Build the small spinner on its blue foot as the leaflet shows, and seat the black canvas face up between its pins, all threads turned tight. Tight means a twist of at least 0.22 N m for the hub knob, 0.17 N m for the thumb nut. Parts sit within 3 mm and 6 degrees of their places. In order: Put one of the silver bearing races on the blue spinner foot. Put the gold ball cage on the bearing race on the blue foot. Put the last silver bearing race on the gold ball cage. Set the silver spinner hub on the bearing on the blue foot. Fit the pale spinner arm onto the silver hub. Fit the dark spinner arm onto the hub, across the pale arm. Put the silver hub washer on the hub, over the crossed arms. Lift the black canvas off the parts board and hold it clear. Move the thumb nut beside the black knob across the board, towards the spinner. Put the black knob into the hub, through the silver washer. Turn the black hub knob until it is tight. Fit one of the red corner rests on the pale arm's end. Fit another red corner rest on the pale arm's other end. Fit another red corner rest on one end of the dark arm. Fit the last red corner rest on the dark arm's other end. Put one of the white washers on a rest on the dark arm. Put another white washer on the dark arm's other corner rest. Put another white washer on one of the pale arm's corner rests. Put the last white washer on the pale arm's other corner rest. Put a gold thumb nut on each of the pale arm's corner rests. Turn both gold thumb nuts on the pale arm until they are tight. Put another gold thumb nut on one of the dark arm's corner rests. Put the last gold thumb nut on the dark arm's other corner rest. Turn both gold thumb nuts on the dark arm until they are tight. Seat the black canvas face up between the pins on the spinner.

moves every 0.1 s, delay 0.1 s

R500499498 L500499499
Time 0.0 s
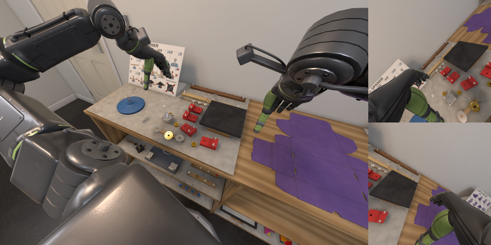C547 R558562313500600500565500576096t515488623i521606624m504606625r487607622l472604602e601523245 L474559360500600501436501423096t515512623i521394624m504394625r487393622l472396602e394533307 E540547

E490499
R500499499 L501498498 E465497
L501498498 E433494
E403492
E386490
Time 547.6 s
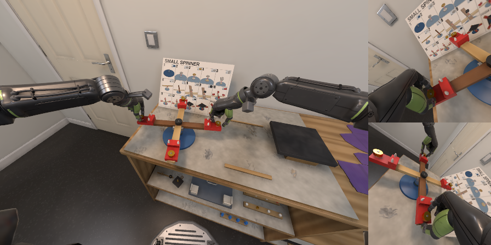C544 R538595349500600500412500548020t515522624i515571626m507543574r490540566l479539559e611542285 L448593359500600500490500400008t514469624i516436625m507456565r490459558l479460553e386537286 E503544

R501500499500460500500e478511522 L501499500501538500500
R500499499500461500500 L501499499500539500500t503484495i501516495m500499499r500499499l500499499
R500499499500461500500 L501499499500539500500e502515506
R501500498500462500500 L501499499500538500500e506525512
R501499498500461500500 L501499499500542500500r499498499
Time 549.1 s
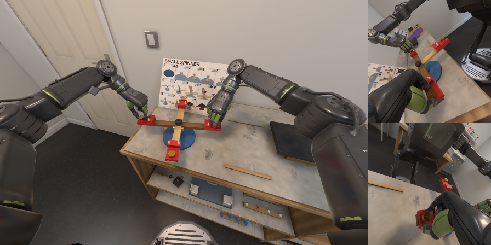C544 R538595348500600500433500426020t515522624i515571626m507543574r490540566l479539559e584549304 L448594358501600500403501524009t516470624i515437625m507455563r490457556l478458551e398552299 E503544

R502500500500501500500 Lt500499500i500501500
R502499500t500505500i500494500e498497500 L501499499500496501500t500502500i500498500
R502499499500501500500t499505500i500494500 L501499499500489501500t500504500i499496500
R501499499501504500500i500499500 L500499498501480500500t500506500i500493500m500500502r500501502l500501501
R501499499501510500500t500504500 L499498498501469500500m500501505r500502504l500502504
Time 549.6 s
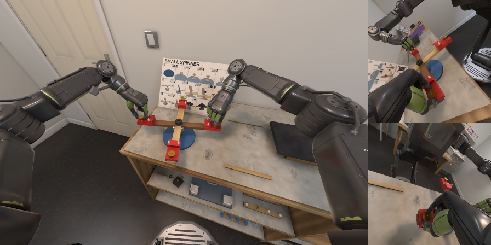C544 R538595349500600500432500427011t515528624i515565626m507543574r490540566l479539559e584549304 L449594358500600500401500516013t516473625i515435626m507455563r490457556l478458551e396552298 E503544

R501499498500518500500t501505499i501492498m500500499 L499498499500461500500t499503500i500497500m500500506r501503505l501503504e476494477
R501499498500528500500t502510497i502485496m500500497r500500497l500501498 L500498499500456500500m499500506r500501506l501501505
R501499499500534500500t503515495i503481494l501500497e530498483 L501499498500455499500t499500500m499500506
R502499499500537501500t503516495m500500497r500500497l501501497 L502499498501457499500m500500502r500500504l500500503
R502498499501540501500m500500497r500500497l501501498 L502498499501459500500m500500502
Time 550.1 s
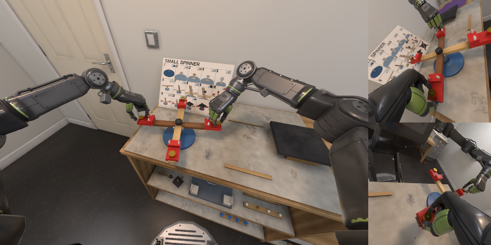C544 R538595349501600500409501459009t515530624i515563626m507543572r490540564l479539558e595548298 L448594358500600500415500447020t515478625i515429626m506456571r490459563l478461557e384549286 E503544

R502499499501540500500t502516495m500500497r500500497l501500498e529493477 L502498499500460500500m500500502r500500502l500500502
R502499499500540500500m500500497r500500497l500500498 L501499499500460499500
R502499499500540501500e519484480 L500499499500460500500m500500502r500500501l501500501
R502499499501539501500m500500497r500501497l500500498 L500499500500460500500
R502498499501538500500e507476487 L501498500500461500500
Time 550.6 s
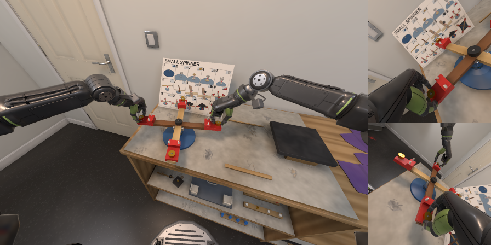C544 R538595349500600499405500532008t515530624i516563626m507544568r490540560l479540554e609544287 L448594358500600500474500403020t515478625i515429626m506456574r490459566l478461559e383545285 E503544

R502499499500538500500i502482494m500500497l500501498 L501499499500462500500
R501499499500537500500m500500497r499501498 L501499499500463500500
R501499499500536499500e494484500 L501499499500463500500
R501499499500537499500m500501499r499501499l500501499e494499506 L501499499500462500500
R501499499500542500500e492508512 L500499499500458500500
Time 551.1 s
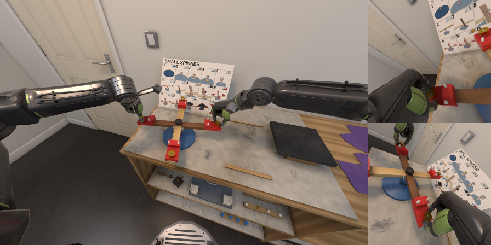C543 R538595349500600500448500585008t516530624i515563626m507544563r490541557l478541552e610532282 L448593358501600501544501410020t515478625i515429626m506456574r490460566l479461559e393542295 E503544

R501499499501547500500 L501499499500455500500e536496524
R501499500501550500500r500502499 L501499499500456501500e538486520
R501498500500551500500 L500499499500460501500e536478514
R501498499500548500500 L500498499500475500500e524482507
R500498498500541500500
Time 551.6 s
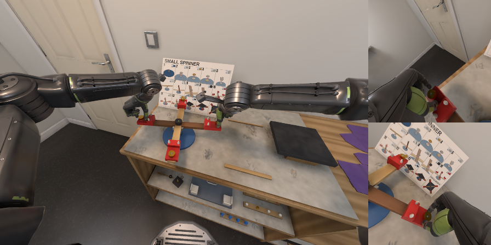C544 R538595349499600500531500595009t516530624i515563626m507544563r490543556l478542551e599531292 L448594358500600501595501468020t515477625i515429626m506456574r490460566l479461559e411536305 E503544

R500498498500525499500
R500499499500509499500 L500499499500500500500
hold
R501499499
Rt501512497i502487497 Lt500494500i500506500e502497500
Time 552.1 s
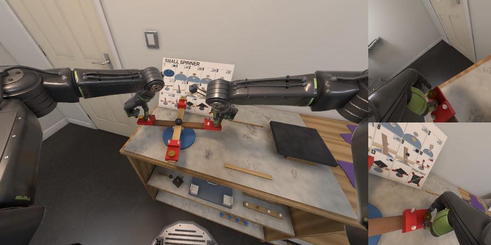C544 R538595349500600500566500575009t516530624i515563626m507544563r490543556l478542551e589530297 L448593358500600501597500476020t515477625i515429626m506456574r490460566l479461559e413534306 E503544

Rt500504499i501496499
R501499499500499500500t500499500i500501500 L501499499t500494500i500507500e503495500
R500499499500493500500t500497500i500503500 Lt500495500i500507500e504493500
R500499499500484500500t500495500i500505500 L501499499500502500500t500499500i500503500
R500499498500472501500t500493500i500507500m500500502r500498504l501498502 L501499499500507500500t500494498i501507498m500500499r500500499
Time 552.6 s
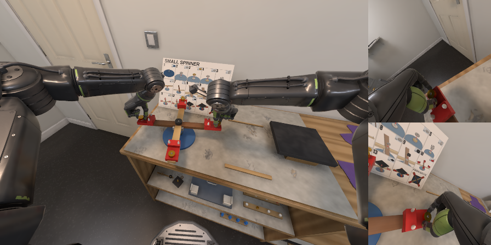C544 R538595349500600500562500578012t516527624i515565626m507545563r490543556l478542551e590530297 L448594358500600501597500476011t515472625i515435626m506456574r490460566l479461559e414531306 E503544

R500499498500463501500t500496500m500500506l501497503 L500500499500512500500t501488496i502513495m500500497r500500497l500500497e493496495
R500499499500455500500i500502500r500498507l500498505e534508478 L500499499500521500500t501484495i503517494
R500499499500451500500t499501500m499500506r500500504 L501499499500530500500m500500497r500500497l501500497
R500498499501453500500m499499505r500500502l500500502e527508479 L501499499500533500500m500500497r500500497l501499498
R500499499500457501500m500500502r500500502l501500502e518504484 L500499499500533500500m500500497l501499498e472507485
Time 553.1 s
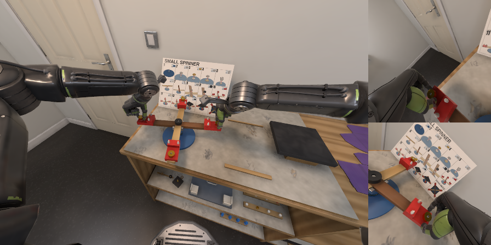C544 R538595349501600499495501600020t516522624i515571626m507544569r490541562l478539556e605534287 L448594358500600501584500446009t515470624i515437625m506456571r490460563l479461557e408530302 E503544

R500499499500508500500m500500502r500500502e496500504 L499499499500494500500i503517495m500500497r500500497l500500498e505501503
Rm500500502r500500502l501500502 Lm500500497l500500498
Rr500500502l500500502 Lt503484495i502515495m500500497r500499497l500500498
hold
Rr500499501 Lm500500497r500499498l500499498
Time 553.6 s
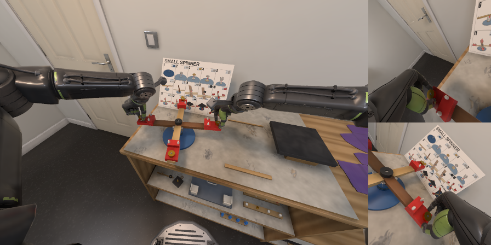C544 R538595349501600500485500599019t515523624i515571626m506543574r490541565l479539559e607534286 L448594358500600500580500440009t513470624i516437626m507456567r490460559l479460553e406530301 E503544

hold
L500499499t505484496m500499498r499499498
R500499499500499500500
R500499499500494500500 L500499499500505500500
R500498499500487501500 L501499499500513500500
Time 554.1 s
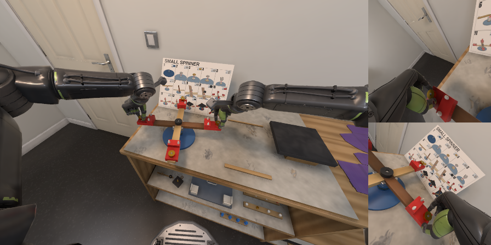C544 R538595349501600500484500599019t515523624i515571626m506543574r490540566l478539559e607534286 L448594358500600500580500440009t514470624i516437625m507455563r490458556l478459551e406530301 E503544

R500498498500476501500 L501499499500522500500
R500498498500466500500 L501499499500531500500
R500498499500462500500 L500499498500534500500e474504482
R500499499500461500500 L500499498501534500500
R500498500501461500500e500526506 L500500499500534500500
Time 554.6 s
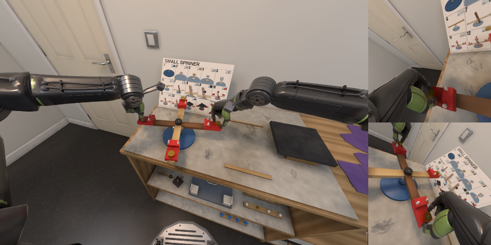C543 R538595348500600499440501580019t515523624i515571626m506543574r490540566l478539559e612539283 L448594359499600500547501411009t517470624i515436626m507455563r490458556l478459551e397531295 E503544

R500499500501459500500e494539513 L501500499500537500500
R500500499500457500500 L501499499500538499500
R500500499500465501500 L500499499500530499500
R500499499500477501500 L500499499501520500500
R501499498500484500500 L501499498501515500500t500485495r500499500l500499500
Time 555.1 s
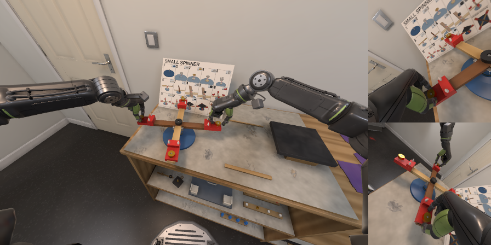C544 R538595349500600500402500521019t515523624i515571626m506543574r490540566l478539559e608552289 L448594359500600501484501401009t517470624i515437625m507455563r490458556l478459551e385536285 E503544

R501499498501485500500i499500499 L501499498500513500500e497500496
R500499499501485500500 L501499498500513500500
R501500499500486499500 L501499499500513500500
R500499499500484499500i500501500 L501499499500514500500
R500499499500475500500 L501499498500522500500
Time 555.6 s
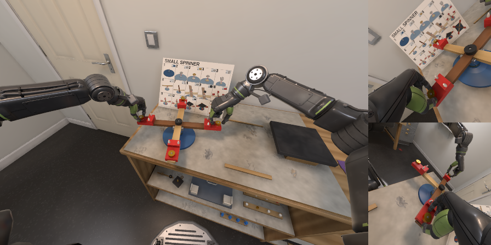C544 R538595349500600500400500491019t515523624i515570625m506544574r490540566l478539559e603554293 L448594358500600501459501409009t517470624i515437625m507455563r490457556l478458551e383537283 E503544

R500499499500468500500 L501499498500529500500
R500499499500478500500 L501499499500521500500
R501499499500492500500
R502499498 Lt498485496i503517495
hold
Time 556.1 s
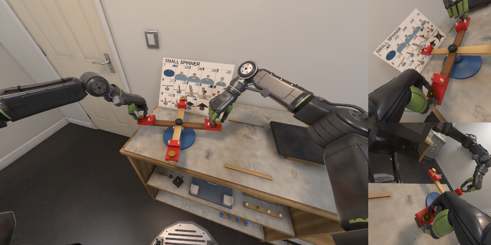C544 R538595348500600500411500455019t515523624i515571625m506544574r490540566l478539559e594555299 L448594358500600501431501427009t518470624i515437625m507455563r490457556l478458551e383540283 E503544

hold
hold
R501499500t500505500i500496500 Lt499492498i501508498
R503499500 L500499499500498500500t501500500i499500500
R503499499500501500500t500505500i500496500 L500498499500492500500t500502500i500498500
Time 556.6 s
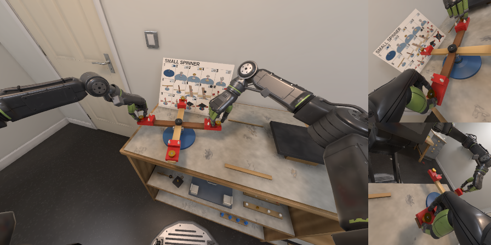C544 R538595349500600500410500455018t515524624i515570625m506544574r490540566l478539559e594555299 L448594358500600501431501427010t517471625i515437626m507455563r490457556l478458551e383540283 E503544

R502499499500502500500t500505500i500496500 L500498499500484500500t500504500i500496500e501491499
R500499498500506500500t500504500i500496500 L500498499500475500500t499507500i500493500m500500502r500501502l500501501
R500499498500511500500t500504500i500496500 L501498498500467500500t499505500m500499504r500501504l501502505
R501500499500518500500t500499500i500495500 L501499498500461500500m500502508l500501503e507501509
R501499499500527500500t501506498i501496499e521498486 L501498499500455500500t499500500i500500499m500502508r500501506l501502503e512507517
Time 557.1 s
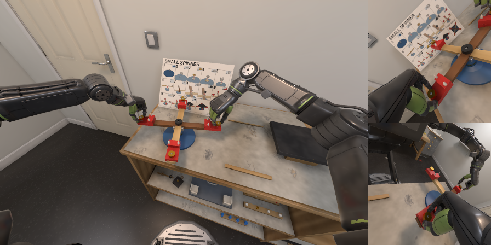C544 R538595349500600499407500464010t515529625i515565626m506544574r490540566l478539559e596555298 L448594358500600501462501408020t516477625i515429626m507455565r490458558l478459553e383537283 E503544

R501499499500534500500t501512497i501490497m500500497r500500498l501501498 L501498500500453499500m500502505r500501505l501502503
R502499499501541500500t502518494i502486495r500500497 L501498500500455500500m500500502r500501505
R502499499501544500500m500500497r500500497l501500497e525491478 L501499499500465500500m499499502r500500502
R501498499500544501500t503516495i502485495m500500497r500500497l501500498 L501499499500481500500r500500501l500500501
R500498499500543500500m500500497r500500497l500500498 Lr500500501l500500501
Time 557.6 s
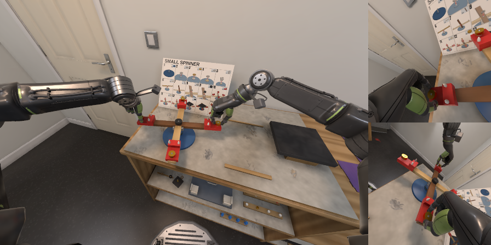C544 R538595349501600500404501529007t514532624i515565625m506544571r490540563l479540557e609553287 L448594358501600501538501408019t515477625i515429625m506457573r490460565l479462558e392537293 E503544

R500499498500542500500m500500497r500500497l500500498 Lm500500501
R501499499501541500500 Ll500499501
R501499499500539500500m500500497r500501497l500501498
R501498499500537500500e493488506
R502498500501524500500m500500497r500501498l500501498
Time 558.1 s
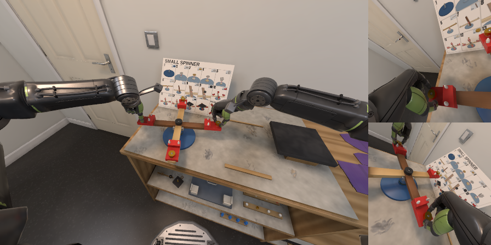C543 R538595349500600499451500587007t515532624i515565625m507544567r490540559l479540554e613547284 L448594358501600501543500410020t515477625i515429625m506457574r490460566l478461559e394536294 E503544

R502498500500509500500
Rm500501498r500501498l500501498
R502499499500501500500
hold
Rr499502499
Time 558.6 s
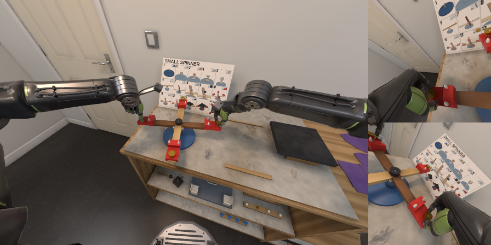C544 R538595349500600500471500596008t515532624i515565625m507545563r490542556l478542551e611544285 L448593358501600501543500410020t515477625i515429625m506457574r490460566l478461559e394536294 E503544

R501499499500500500500
hold
R501499499
hold
R501499499500500500500
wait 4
Rt501507498i501492498
R502498499t501500500i500499500
R502498500499500500500t500498500i500502500
Rt500496500i500504500
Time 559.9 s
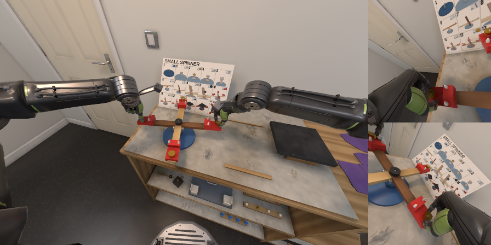C544 R538595349500600500471500596010t515531624i515566626m507545563r490543556l478542551e611544285 L448594358501600501543500410020t515477625i515429625m506457574r490460566l478461559e394536294 E503544

R501499499t499493500i500506500m500500502r500499502l500499501
Rt500493500m500499506r501496503l500500503
Rt500496500i500502500m500500506r500499505l500499503
Rm500500506r500499504l501498506
R499499499500507500500i500499500m500500505r500501505
